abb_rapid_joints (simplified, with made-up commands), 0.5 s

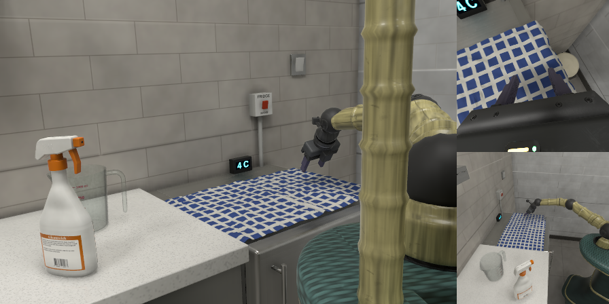R joints 32 84 75 54 90 -43 -170, 853 -81 59, 64 7 -77, 25 -96 12, 60. Torso joints 682. Camera -432 353 401, 97 -11 -21, -13 -99 -5
MoveAbsJ [31.7,84.4,74.7,54.5,89.7,-42.7,-169.6], v10, fine, tool0;
g_MoveTo 60.3;
Set_torso [682.1];

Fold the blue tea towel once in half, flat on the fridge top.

MoveAbsJ [31.6,85.5,72.4,46.2,89.8,-45.0,-166.2], v200, fine, tool0;
g_MoveTo 56.4;
